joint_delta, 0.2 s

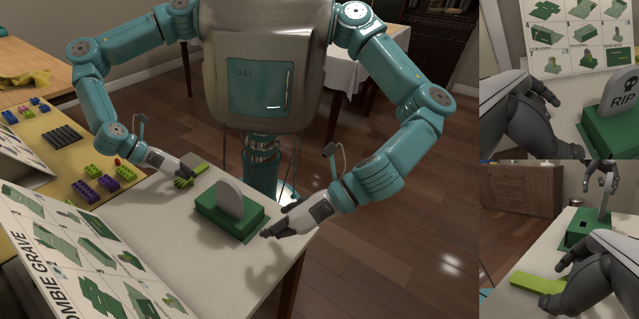R joints 77 57 -95 96 132 -51 -37, 396 -166 792, -56 31 -77, 48 88 0, 25, tips 15 19 124, 15 74 126, 6 44 74. L joints 68 40 -65 80 104 -47 5, 575 104 846, -31 -59 -74, -89 46 0, 44, tips 15 -6 124, 15 -87 125, 6 -44 74. Torso joints 230. Base. Camera 981 115 1337, -76 -16 -62, -20 98 -1

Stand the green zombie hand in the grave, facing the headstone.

R492496477508501531486499t500500500i500500500m500500500 L501501500503499500503501t500500500i500500500m500500500 T499 B500500500
